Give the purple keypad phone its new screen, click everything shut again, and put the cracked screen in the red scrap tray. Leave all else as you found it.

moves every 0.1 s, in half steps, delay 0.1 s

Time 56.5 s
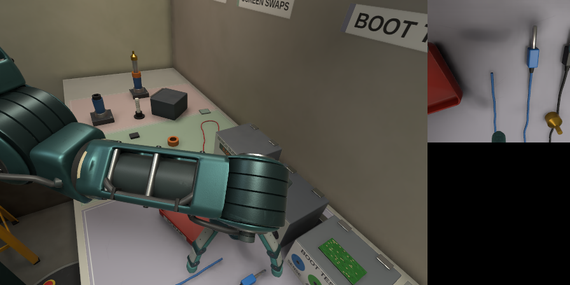C537 R519600303506600500497500400148t500416653i573542653m427542653e451541301

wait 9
R500498500
R505484495t500506500i495497500m505497500
R512468487499496496500t500512500i490494500m510494500
R523450473497488486500t500511500i490494500m510494500
R529442460494480479500t500509500i491495500m509495500
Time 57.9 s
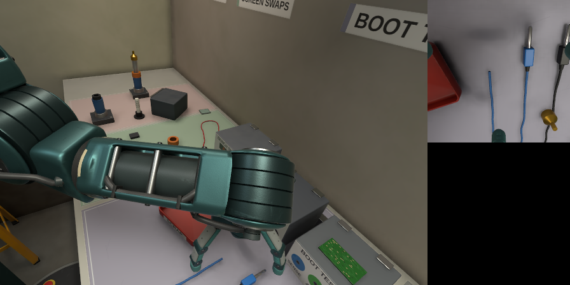C537 R521595302508600500499500400133t500425653i565537653m435537653e452540300

R532450445491472473500t500506500i491495500m509495500
R532468436484464471500t500505500i491495500m509495500
R529490433478458470500t500505500i491495500m509495500
R522510438474454473500t500507500i491495500m509495500
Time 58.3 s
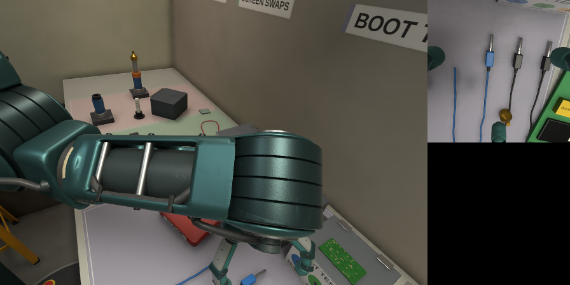C537 R528586290529596495520489403111t500434653i554531653m446531653e453539296

R507530452471452477500t500508500i490494500m510494500
R489544467465450480500t500508500i490494500m510494500
R473548495464446483500t500508500i496498500m504498500
R459544520463442487500t500508500i496498500m504498500
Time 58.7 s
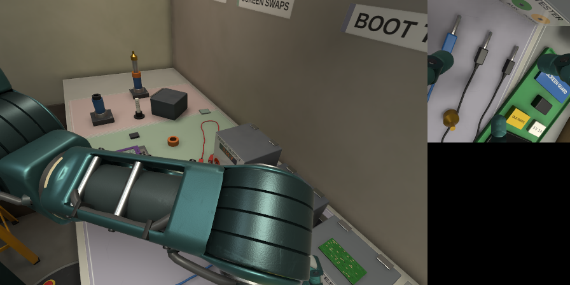C537 R529593280546588488548464420087t500443653i543525653m457525653e447542297

R449536539464438495500t500508500i497498500m503498500
R447528549464436501500t500499500i499499500m501499500
R446520556465436507500t500509498i486492497m514492497
R447516560465436509500t500503500i499499500m501499500
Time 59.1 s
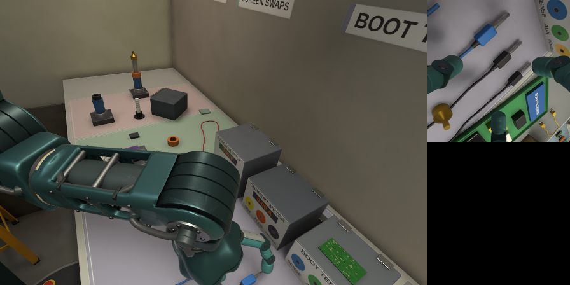C537 R518600289554583489575446461079t500449653i540523653m460523653e435549305

R449510561467434509500t500501500i499500500m501500500
R449506561469434508500t500500501i505503501m495503501
R447504562469434508500
R447502562469432506500t500502500
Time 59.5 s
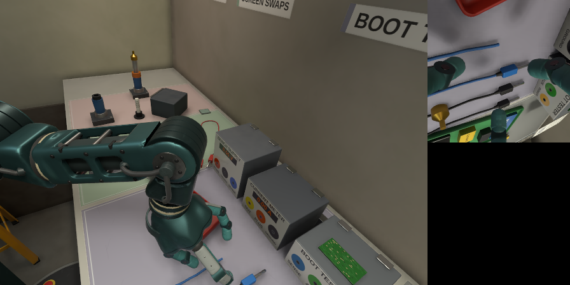C537 R507602302553585495585448513072t500453653i538522653m462522653e425552311

R447498562470432504500
R449496561470432504500
R449496561472432502500
R449494563474432501500
